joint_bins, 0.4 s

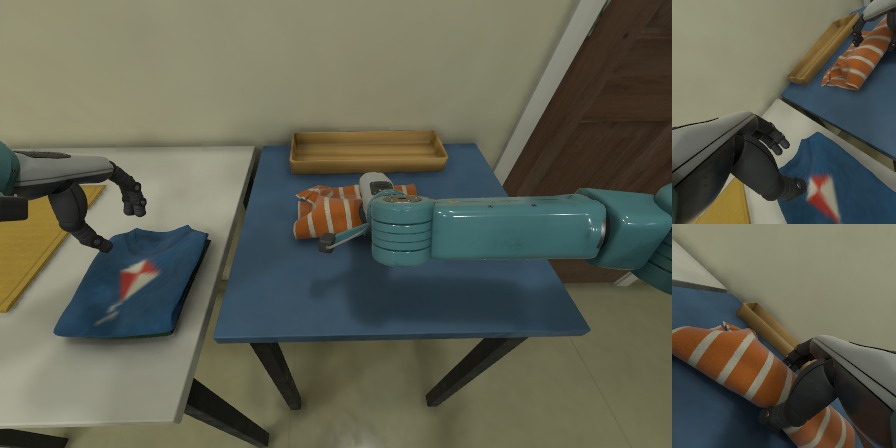R joints 96 25 -94 113 19 -87 93, 604 -51 35, 34 0 -94, 94 0 34, 67, tips 15 8 124, 21 89 125, 4 89 125. L joints -28 100 56 134 74 -66 50, 486 302 129, -1 0 -100, -99 14 1, 49, tips 15 -15 124, 21 -79 125, 4 -79 125. Torso joints 134. Base. Head 1 48. Camera 229 1 422, 67 1 -74, 2 -100 0

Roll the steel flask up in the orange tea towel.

142 132 136 142 140 121 122 213 128 124 128 128 131 129 128 132 129 127 128 127 128 127 129 128 132 128 128 128 128 128 128 128 128 128 129 128 128 128 128 128
